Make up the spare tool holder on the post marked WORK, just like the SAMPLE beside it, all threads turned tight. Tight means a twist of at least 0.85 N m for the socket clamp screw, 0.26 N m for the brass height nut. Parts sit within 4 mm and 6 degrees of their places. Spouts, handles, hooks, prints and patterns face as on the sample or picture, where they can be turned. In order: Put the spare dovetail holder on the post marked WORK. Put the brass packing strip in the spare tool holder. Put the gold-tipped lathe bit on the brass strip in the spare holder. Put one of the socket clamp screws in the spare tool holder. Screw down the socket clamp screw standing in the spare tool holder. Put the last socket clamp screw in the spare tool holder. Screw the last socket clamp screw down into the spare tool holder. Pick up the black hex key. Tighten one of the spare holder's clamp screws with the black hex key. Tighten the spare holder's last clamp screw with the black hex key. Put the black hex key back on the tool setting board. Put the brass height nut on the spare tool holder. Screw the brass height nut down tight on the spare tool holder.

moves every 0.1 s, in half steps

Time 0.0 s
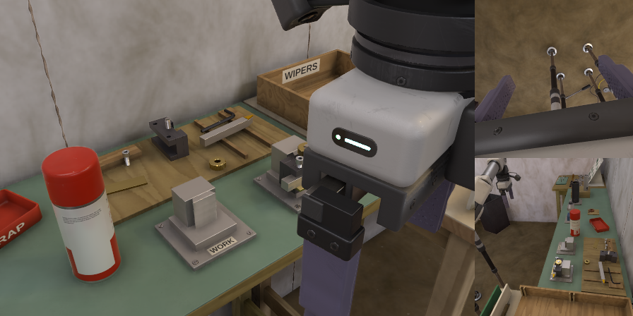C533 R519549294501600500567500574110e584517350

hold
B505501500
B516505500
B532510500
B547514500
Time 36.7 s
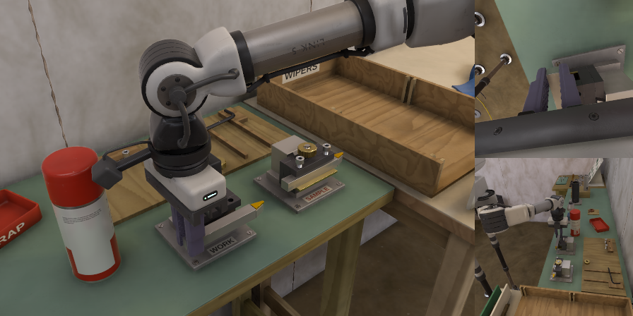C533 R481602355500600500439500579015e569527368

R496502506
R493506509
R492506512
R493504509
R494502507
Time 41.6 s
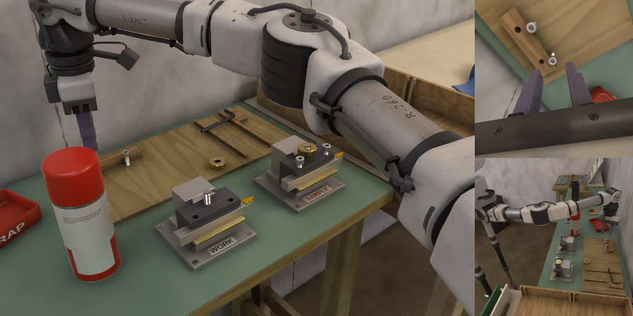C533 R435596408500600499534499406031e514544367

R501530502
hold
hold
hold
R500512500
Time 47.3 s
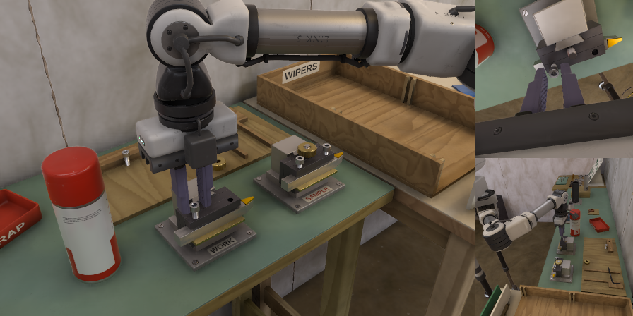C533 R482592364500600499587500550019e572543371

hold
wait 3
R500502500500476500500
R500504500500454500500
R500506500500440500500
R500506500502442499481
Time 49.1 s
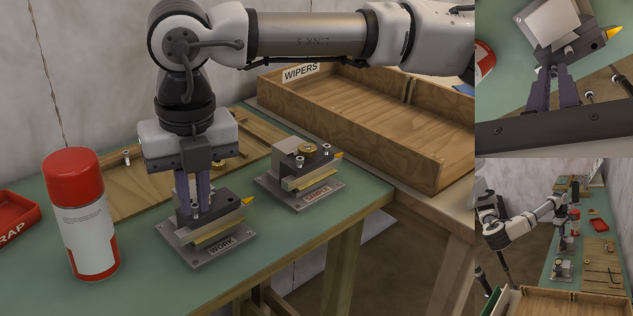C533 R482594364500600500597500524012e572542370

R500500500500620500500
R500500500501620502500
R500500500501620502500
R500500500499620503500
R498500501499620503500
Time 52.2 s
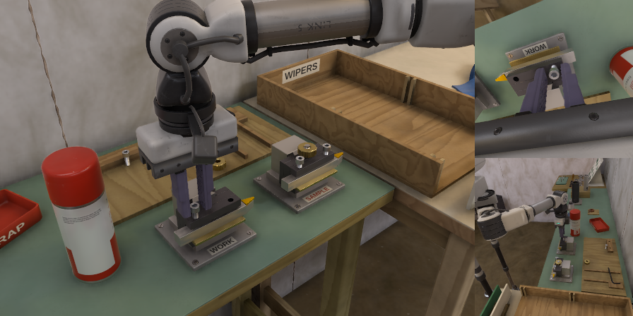C533 R482594364500600500421500439020e572532368

R498500501500380500500
R499502498502380499500
R500500500500380500500
R500500500500380500500
R500500500500380500500
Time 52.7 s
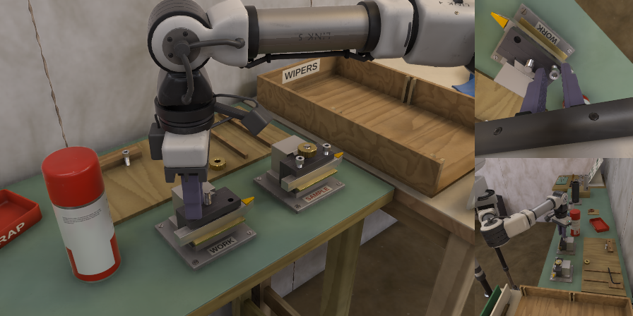C533 R482594364500600500512500401020e572539370

R499502498502380499500
R500500500502380499500e495524504
R500500500500380500500
R500500500499380498500
R500500500500380500500
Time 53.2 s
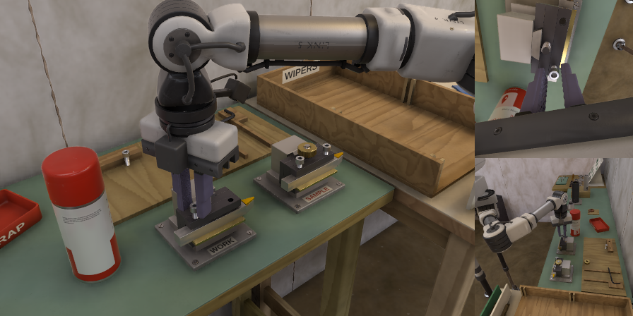C533 R482594363500600500591500460020e572545371

R500500500502380499500
R500500500502380499500
R500500500500380500500
R500500500500380500500
R501500502500380500500e504490499
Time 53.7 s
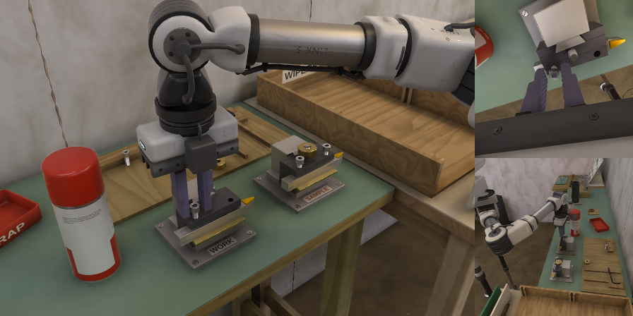C533 R482594364499600500582501558020e571549371

R500500500502380499500
R500500500502388499500
R499500498500426500500
R500500500499468498500
hold
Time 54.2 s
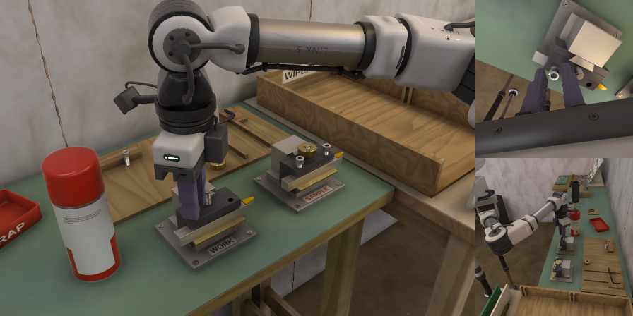C533 R482594364500600500521500598020e571548371

R500500500500500500480
hold
hold
hold
hold
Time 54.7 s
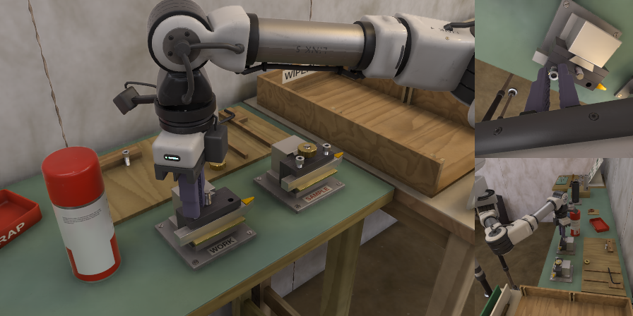C533 R482594363500600500521500598012e571548371

hold
hold
hold
R500500500500546500500
R500500500500594500500
R500500500500620500500
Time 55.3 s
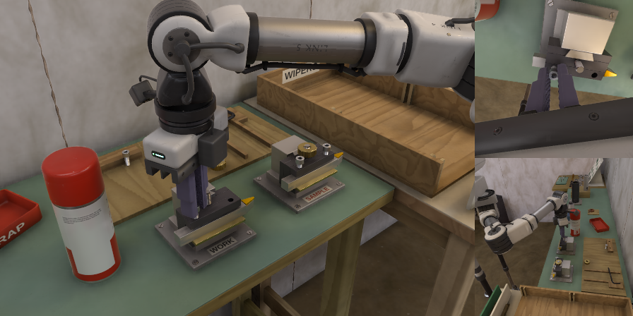C533 R482594364500600500557500582012e571547371

R500500500500622500500
R500500500500622500500
R500500500500622500500
R500500500498620501500
R500500500498620501500
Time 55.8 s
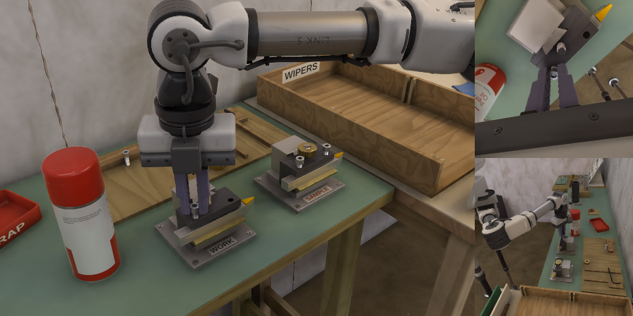C533 R482594364500600500600500492012e572541370

R500500500500622500500
R500500500501622502500
R500500500501622502500
R498500501500622500500
R498500501500622500500
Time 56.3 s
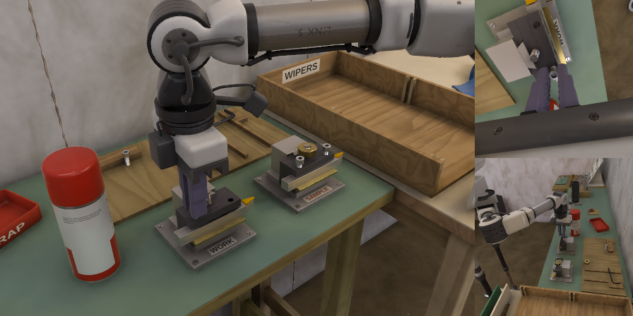C533 R482594363500600500542500409012e572535369

R498500501501622502500
R498500501501622502500
R498500501501622502500
R498500501500622500500
R499500503500622500500
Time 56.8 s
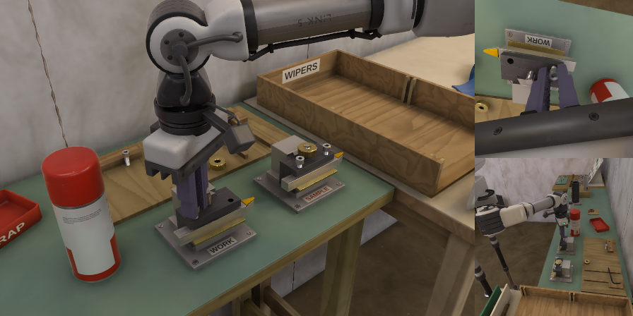C533 R482594363501600500443500418012e572527367

R499500503501622502500e500486496
R499500503501622502500e502502499
R499500503500620500500
R499500503500622500500e501506502
R499500503501622502500e501506502
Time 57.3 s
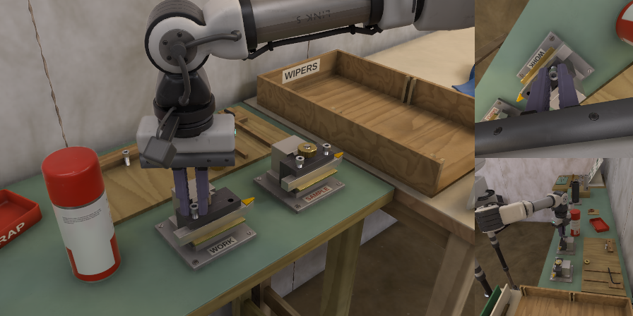C533 R482594363500600500400500509012e571525366

R501500502501614502510
R501500502500574500508
R501500502500532500500
hold
hold
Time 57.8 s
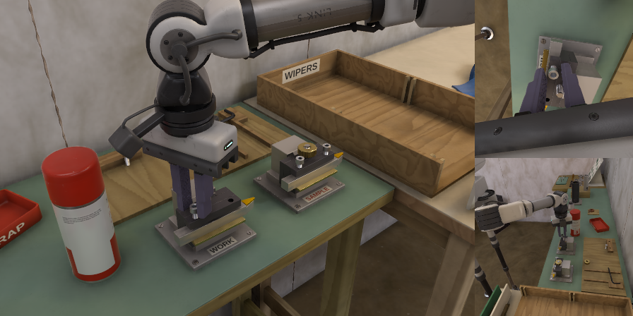C533 R482594364500600500414500550020e571523366

hold
hold
hold
R500500500500454500500
R500500500500408500500
R500502500500382500500
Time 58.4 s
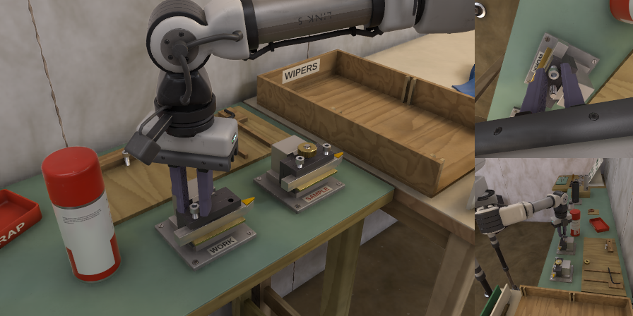C533 R482594364500600500401500513020e572526367

R500502500502382499500
R500500500502380499500e500536511
R500500500502380499500
R500500500500380500500
R500500500500380500500
